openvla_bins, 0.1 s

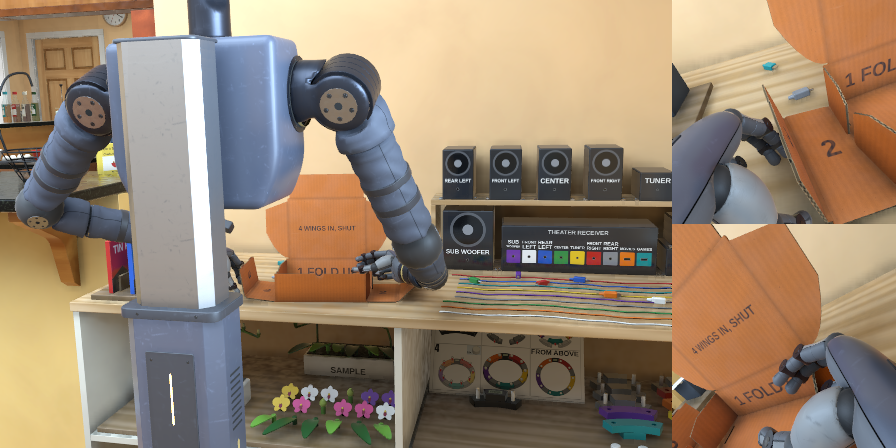R 58 104 1774, -94 17 29, 23 -30 92, 40, tips 15 19 125, 24 74 125, 7 74 125, -10 40 66, -22 39 59. L -242 151 1772, 45 85 28, -10 36 -93, 52, tips 15 -13 124, 23 -79 125, 6 -80 125, -10 -40 66, -22 -39 60. Base. Camera 479, -3 -98 -17

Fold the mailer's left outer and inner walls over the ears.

128 128 128 128 128 128 111 128 128 128 128 128 128 128 128 128 128 128 128 128 128 128 139 119 127 148 118 137 160 128 129 128 128 127 128 128 128 128 128 128 128 128 128 128 128 128 128
